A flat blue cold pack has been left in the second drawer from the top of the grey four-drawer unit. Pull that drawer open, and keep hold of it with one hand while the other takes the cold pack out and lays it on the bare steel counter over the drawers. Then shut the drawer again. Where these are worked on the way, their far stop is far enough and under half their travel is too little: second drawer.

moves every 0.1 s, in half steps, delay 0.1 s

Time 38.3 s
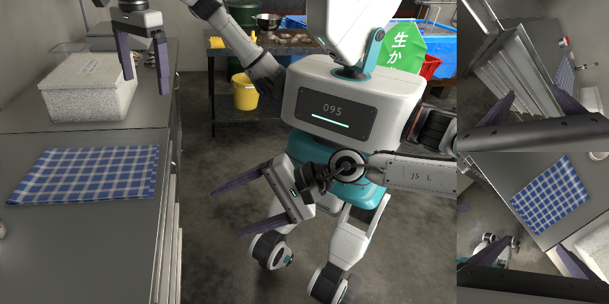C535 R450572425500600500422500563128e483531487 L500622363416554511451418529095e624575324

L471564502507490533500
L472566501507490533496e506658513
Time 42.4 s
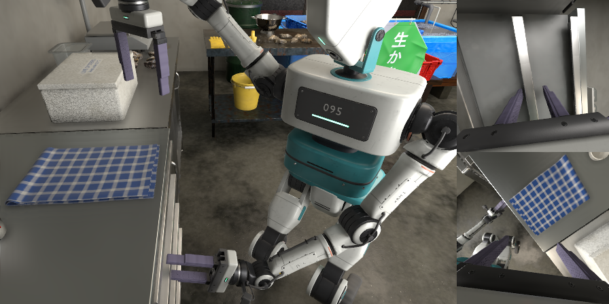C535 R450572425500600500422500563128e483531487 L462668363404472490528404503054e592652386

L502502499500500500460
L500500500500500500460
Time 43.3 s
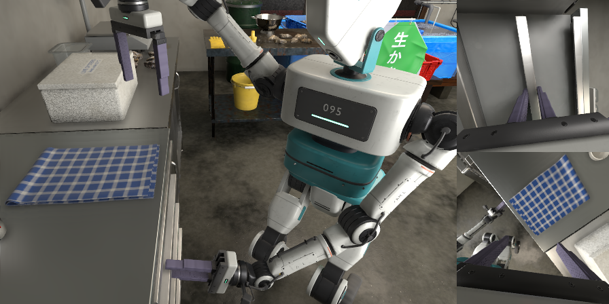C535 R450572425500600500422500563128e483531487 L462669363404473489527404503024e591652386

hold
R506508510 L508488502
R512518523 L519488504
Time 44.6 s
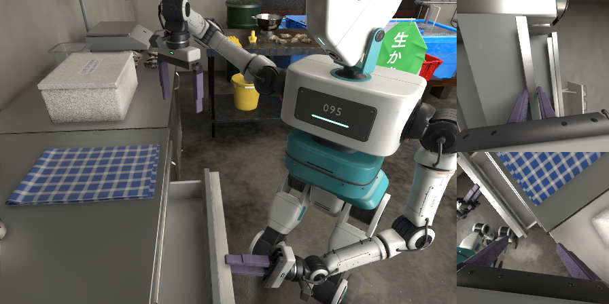C535 R467601459500600499423500563128e482562525 L502669367404474489526403503024e635664390

R526540514501506502500e500542512 L550498508
R524538511501506502500 L548498507
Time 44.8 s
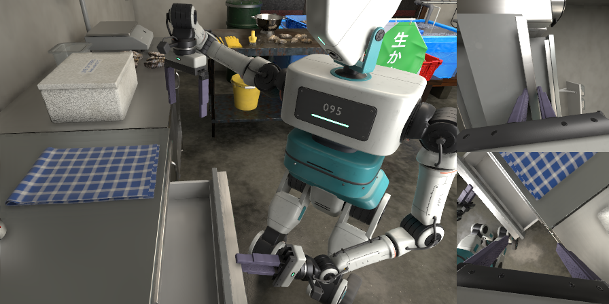C535 R471607461498600498424500565128e480574528 L509669368404474489526403503024e644663392

R524538511499506503500 L550498508
R534550486498512504500 L566500510
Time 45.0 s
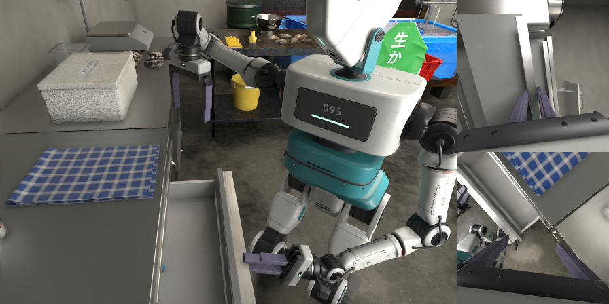C535 R474611462497600498426499567128e484572532 L515669368404474489526403503024e649662392

R542562454495520508500 L581500512
R536552441493518507500e444554450 L573502510
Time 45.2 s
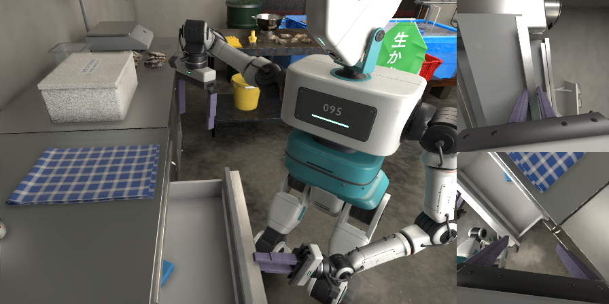C535 R478618457494600497431497573128e483573530 L523669369404474489526404503024e656660393

R525532446493514504500e424594418 L548502507
R516524447495514503500e428598406 L530502507
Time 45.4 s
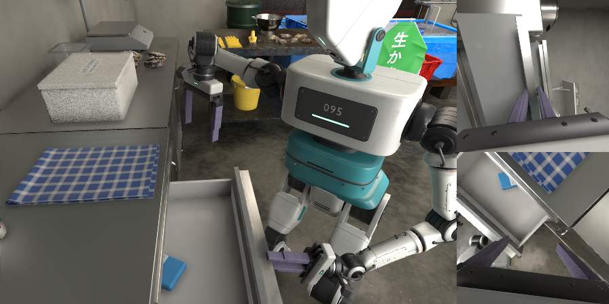C535 R481622451491600496435498576128e474584522 L529669370404473489527404503024e661658394

R516524447496514505500e448564412 L528502506
R522526431495516508500e454536403 L528502506
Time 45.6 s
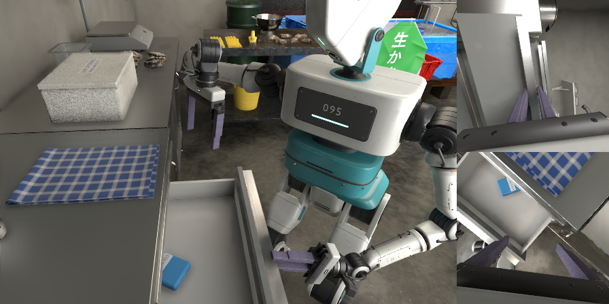C535 R483625445489599495440498580128e468591512 L532669370404473489527404503024e663657394

R526532412494520509500e458524382 L522502505
R529536401492522510500e465520375 L512502504
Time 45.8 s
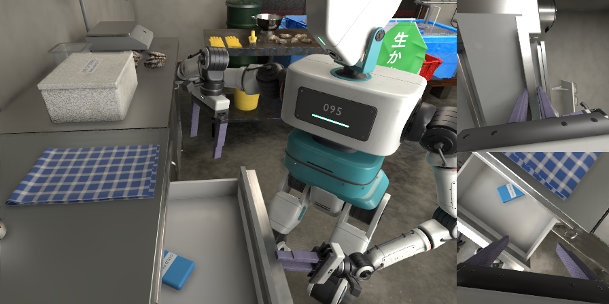C535 R485629435485599494446497584128e463594499 L534669370404473489527404503024e665656395

R531538400492522510500e478512374
R531538400491522508500e491498382
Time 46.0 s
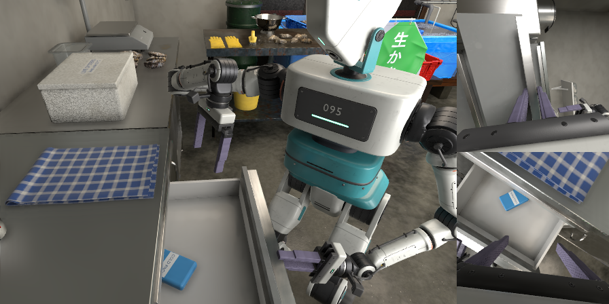C535 R488633424480598493453497588128e460596484 L535669370404473489527404503024e666656395

R529538401491522508500e499486391
R529536408491520508500e506476401
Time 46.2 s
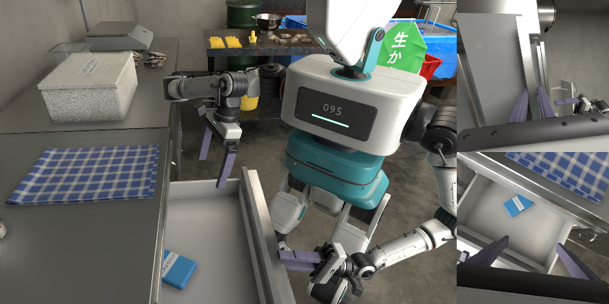C535 R491637413476597492461497592128e460594472 L535669370404473489527404503024e666656395

R527534416493518507500e510464413
R518526439493514504500e512464440
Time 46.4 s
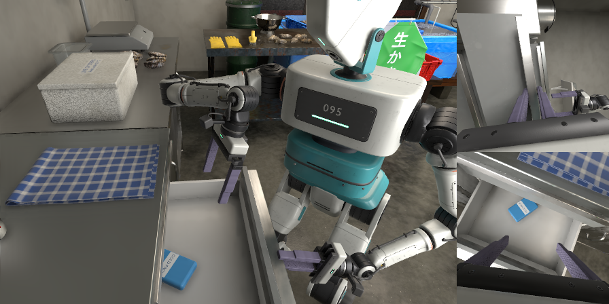C535 R494641404472596492468498595128e461590461 L535669370404473489527404503024e666656395

R510516460494510502500e507474467
R505508482e503486486
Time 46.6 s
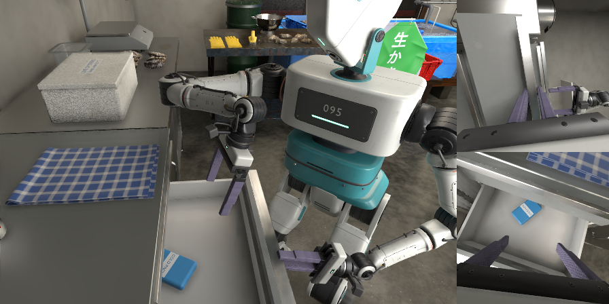C535 R495642399470595492472499596128e462587457 L535669370404473489527404503024e666656395

hold
R500500500
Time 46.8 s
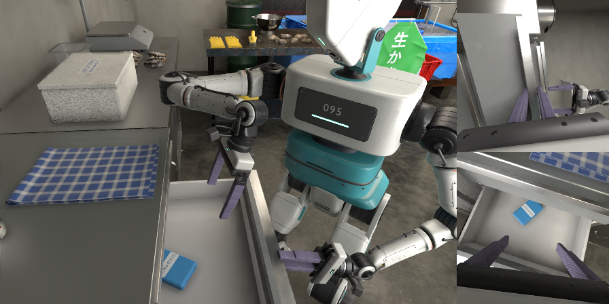C535 R495643399470595491472500596128e462587456 L535669370404473489527404503024e665656395

R500500500500500500500
hold
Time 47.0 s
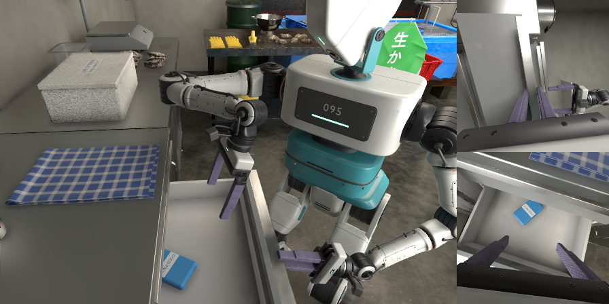C535 R495643399470595491472500596128e462587457 L535669370404473489527404503024e665656395

hold
R497506495500504500500e503498493
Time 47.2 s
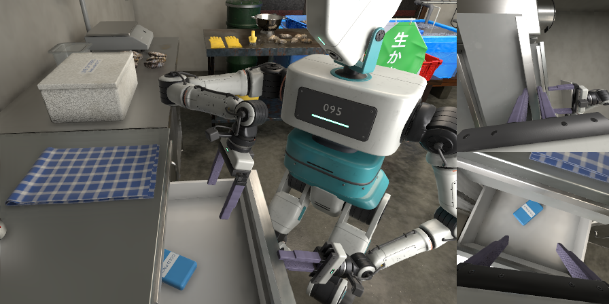C535 R495643399470595492472500596128e462587456 L535669370404473489527404503024e665656395

R491516487499510503500e504492488
R484532475500518507500e509482473
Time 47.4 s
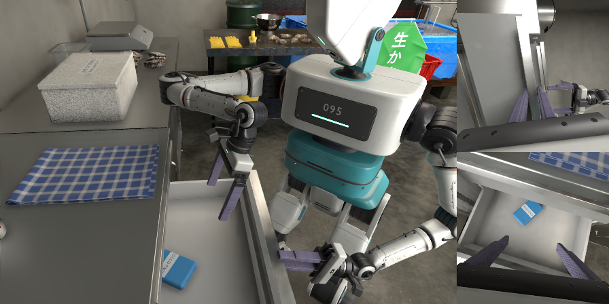C535 R494644398469595492475500597128e462587456 L535669370404473489527404503024e665656395

R477546465501526509500e513480461
R470554457501530509500e517500453
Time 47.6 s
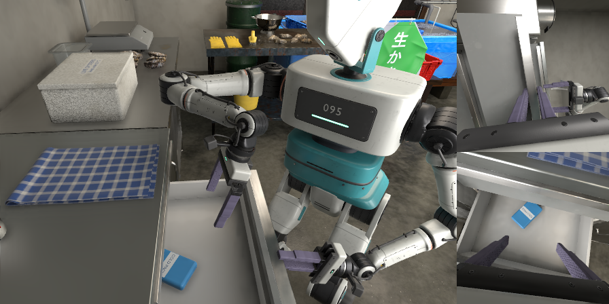C535 R491650393465594496486498599128e464584450 L535669370404473489527404503024e666656395

R468560454499532510500
R470562453499534513500
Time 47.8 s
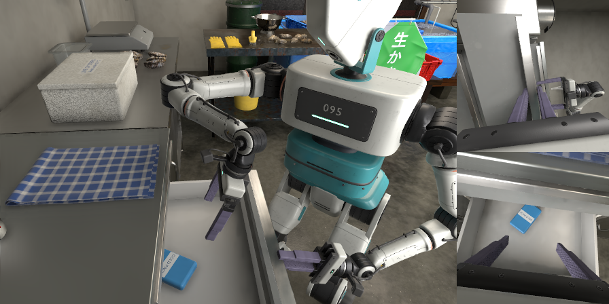C535 R487656388461592501498498600128e466586445 L535669370404473489527404503024e665656395

R470562453500536512500
R470562453500534512500
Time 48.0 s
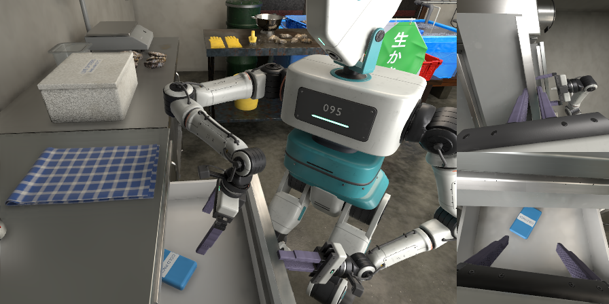C535 R484663383458590508512497599128e469590438 L535669370404473489527404503024e665656395

R470562453499534513500
R472558456498532511500
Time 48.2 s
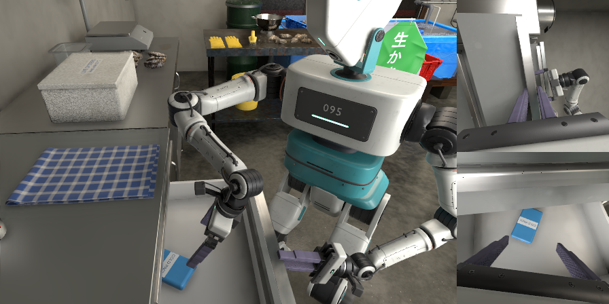C535 R480670378455588514526498597128e474595432 L535669370404473489527404503024e665656395

R476552463498528508500
R483538473499520506500e532518468
